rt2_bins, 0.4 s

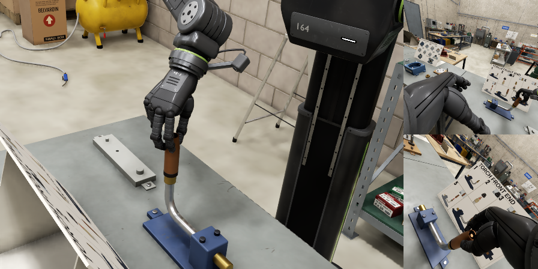R 647 -19 190, 0 1 -100, 99 11 0, 16, tips 14 22 104, 20 50 104, 5 51 104, -9 36 47, -18 35 42. L 400 314 401, 32 -71 -63, -89 -45 6, 81, tips 13 10 103, 18 -89 104, 3 -89 105, -11 -90 102, -24 -88 86. Base. Camera 1141 381 570, -71 -50 -49, -61 79 9

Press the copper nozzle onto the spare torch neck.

0 127 128 127 128 128 128 253 128 128 128 128 128 128 129 128 127 128 128 128 128 128 128 127 128 128 128 128 128 0 128 128 128 128 128 128 128 128 128 128 128 128 128 128 128 128 128 128
